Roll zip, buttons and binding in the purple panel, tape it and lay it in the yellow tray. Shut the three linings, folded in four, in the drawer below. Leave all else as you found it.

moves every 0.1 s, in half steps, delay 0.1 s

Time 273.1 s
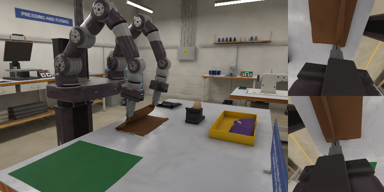C511 R487568471485598509584518449002e458452480 L518568526478598500417482553002e498452551

R546546471503500505500 L543546474505502502500
R538540477501500502500 L536540478505500502500
R527532483 L525532484504500498500
R518524488 L518524490503500496500
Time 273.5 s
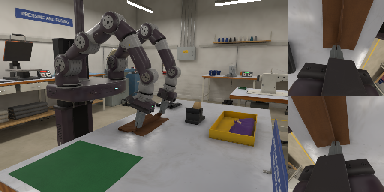C511 R496577465481597512583523450002e468465475 L527578520476597505418477552002e507464543

R509512495 L509512495
R502504499500500500500
hold
R498498501
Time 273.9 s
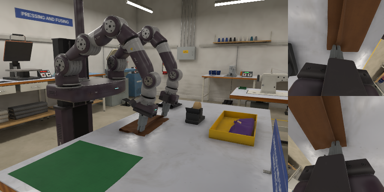C511 R498580464481597512583522450002e470469474 L529581519477597505418478552002e509468541

hold
hold
R502500499500500500512 L504500498502500499512
R507500496500500500520 L506502494502500499520
R507502496 L504502495500500500500
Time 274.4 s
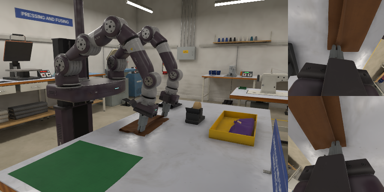C511 R499580463481597511583522450016e471469474 L530581519477597506417478552018e509469541

R504502495 L505502497
R510504493 L511504494
R519506490 L518508488
R525506487 L524506485
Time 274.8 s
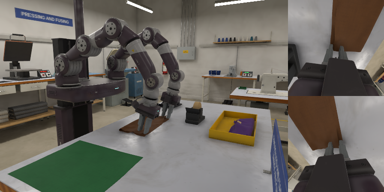C511 R501581462481597512583523450022e472471473 L532582517477597506418478552022e510470540

R525500484 L525500487
R520482487 L521482489
R515464490499500498514 L513468491500500500514
R505452488497500495500 L503470496
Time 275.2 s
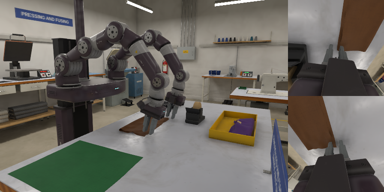C511 R507580459481597512583523450022e473475472 L537580514477597506418477552026e512473540

R498446483496500493500 L496478502
R491444475495500491500 L495482503499492498500
R486448466494500489500 L493484504501482497500
R477460453494500489500 L493484504503476496500
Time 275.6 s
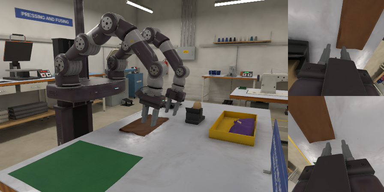C511 R506568454487599508585516449036e468467472 L537576514478597505415478548036e511470541

R470472441493500490500 L493484504503472496500
R467482434493500490500 L494484501503470496500
R466488432493500490500 L491484505504468495500
R467490434494500489500 L489484506504468495500
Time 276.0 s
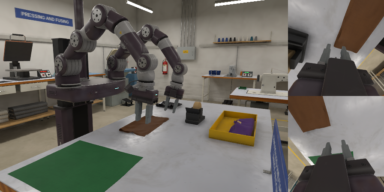C511 R500563440495600504585506448036e460460467 L536573515480598502406480528036e509466542

R469488435493500488500 L488486507503468496500
R468490437492500489500 L486488508503466496500
R470490441493500490500 L486490508503464494500
R472490444493500492500 L484492509503464494500
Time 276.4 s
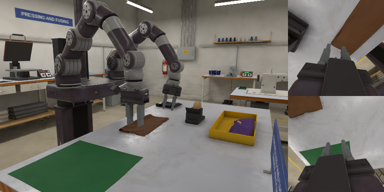C511 R493561426503600499586497448036e453457461 L534570516483599500401483503036e506462544

R476492452493500492500 L483496511504464495500
R485494472 L482498512504464495500
L482500512503464496500
L483502511503466496500
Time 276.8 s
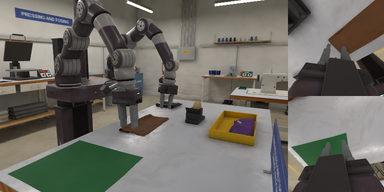C511 R489560417508600496585491449036e449457457 L530570518488599498404488475036e503458546

L486502512504466495500
L485502510503466494500
L483502511502466495500
R498498501 L483502511503468496500
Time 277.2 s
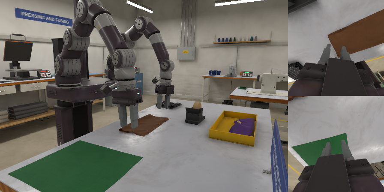C511 R489560417507600496585491449036e449457457 L527570520492600497414492450036e500456546

L485502510504468495500
L485502510504470495500
L487502509503470496500
L487502509503472496500
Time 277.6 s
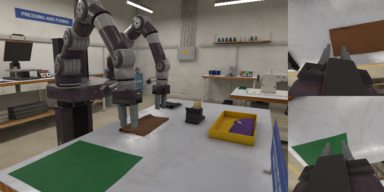C511 R489560417507600496585491449036e449457457 L524571522496600499428496431036e498454547

L485502510503472496500
L485502510503472496500
L489502508503474496500
L492500507501486497500
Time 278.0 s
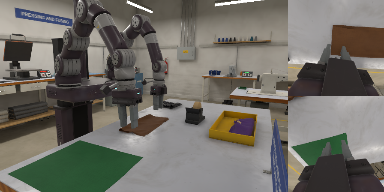C511 R489560417507600496585491449036e449457457 L521572523499600500445499417036e496453546

hold
L499498503500500500500
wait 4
R499496503
hold
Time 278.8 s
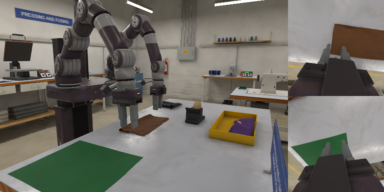C511 R489560417507600496585491449036e449457457 L520572524500600500448500415036e495453546

R499498503
hold
hold
L497520504498494501500
L497542506496490502500
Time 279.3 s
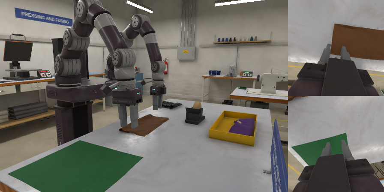C511 R489560417507600496585491449036e449457457 L520572524500600500448500414036e495453546

R499498503 L498546505
L500542504
L500536504
L498526501
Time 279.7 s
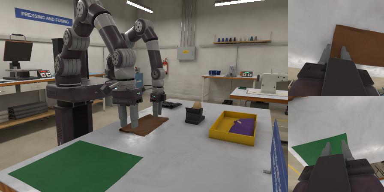C511 R489560418507600496585491449036e449456457 L520583525499600499452498412036e500459543

L495512496
L492504493500500500487
L493504492
L493504490500500500490
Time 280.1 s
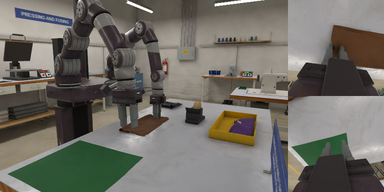C511 R489560418508600496585491449036e449456457 L520585523499600498452498412022e501462542

L493504490500500500490
L492506493500500500493
L494506497500500500494
hold
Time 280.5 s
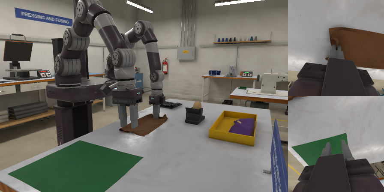C511 R489560418507600496585491449036e449457457 L519585521500600498452498412004e500462540

hold
L496506502501500502500
hold
hold
hold
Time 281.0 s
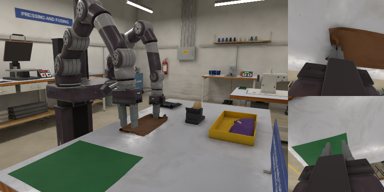C511 R489560418507600496585491449036e449457457 L519585521499600498452498412004e500462540

L494488497
L489470488502500499500
L485456476504500498495
L479448470504500498500
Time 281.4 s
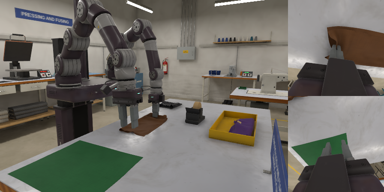C511 R490560417507600496585491449036e449457457 L517581519500600499452499412002e498460540

L474446460505500497500
L471448450505500497500
L469452442505500497500
L465458439508500498500
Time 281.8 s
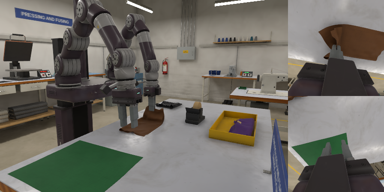C511 R489560418507600496585491449036e449456458 L511569509502600503452504412002e489454539

L464470438507500496500
L465482439507500496500
L465492439505500497500
L465504439505502497500
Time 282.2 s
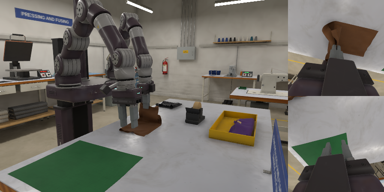C511 R489560417507600496585491449036e449456457 L504564494506599509453511413002e481454532

L468514440505502497500
L469522442505500497500
L469528446505500497500
L472534452504500495500
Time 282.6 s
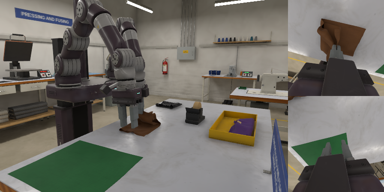C511 R489560417507600496585491449036e449456458 L497567481508599514453517414002e476461523

L476536460503500496500
L482536467502500499500
L488538477502500499500
L490540485
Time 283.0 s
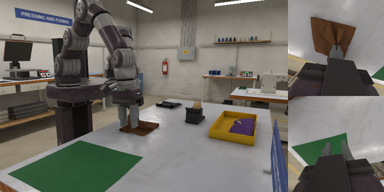C511 R489560417508600496585491449036e449456458 L492576472510598518453521414002e473472514

L494524494
L498506501
hold
hold
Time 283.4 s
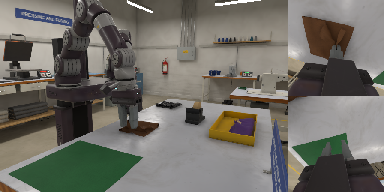C511 R489560417507600496585491449036e449456458 L491580470510598518453521414002e473477511

L501500502
hold
hold
hold
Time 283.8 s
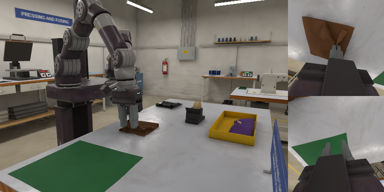C511 R489560417507600496585491449036e449456458 L491580470510598518453521414002e473477511

hold
L498500496493500504500
L497502490488500507512
L495500491486500508500
L494500494488500507520
